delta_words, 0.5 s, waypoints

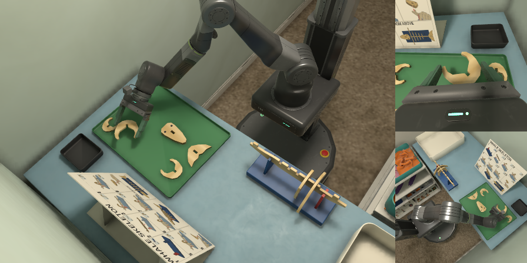R -340 1114 712, -46 60 -66, -82 0 57, 95. Base. Camera 1185, -6 85 52, 100 7 0

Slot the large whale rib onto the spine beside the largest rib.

R right 43 up 31 near 37 cw 14 tipright 5 close 11 B500500500
